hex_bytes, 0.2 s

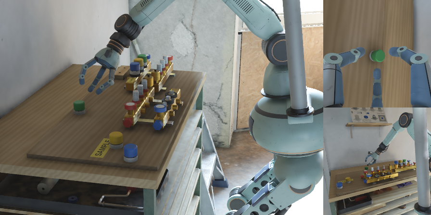R -248 587 1681, -50 73 -47, -80 -19 57, 56, tips 0 -36 147, 31 18 147, -31 18 147. Base. Camera 700, 0 37 93, 100 0 0

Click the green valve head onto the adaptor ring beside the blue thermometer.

7338BB8F47A791C6A49B2800800800800800800800800800800800800
